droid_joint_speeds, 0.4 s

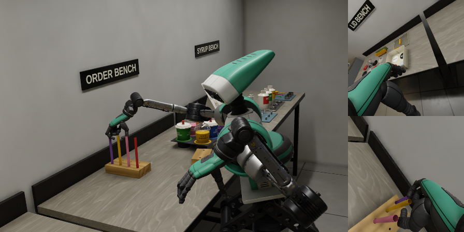R joints 90 48 -59 88 -118 79 -150, 653 -236 171, 0 0 -100, 100 8 0, 17, tips 17 24 107, 17 70 108, 6 44 74, -10 40 66, -21 39 60. L joints -44 46 113 121 103 -106 -11, 196 521 260, 0 0 -100, -100 0 0, 96, tips 15 12 123, 21 -106 124, 4 -106 125, -13 -107 122, -28 -104 102. Torso joints 176. Base. Camera 133 1493 751, 13 -96 -26, -99 -12 -5

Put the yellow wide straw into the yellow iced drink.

[0.00, 0.00, 0.00, 0.00, 0.00, 0.00, 0.00, 0.90, -0.001, 0.013, 0.002, 0.000, -0.013, 0.000, 0.000, 0.000, 0.000, 0.000, 0.000, 0.000, 0.000, 0.000, 0.000, 0.00, 0.00, 0.00, 0.00, 0.00, 0.00, 0.00, 0.00, 0.000, 0.000, 0.000, 0.000, 0.000, 0.000, 0.000, 0.000, 0.000, 0.000, 0.000, 0.000, 0.000, 0.000, 0.000, 0.000, 0.000, 0.000, 0.000]
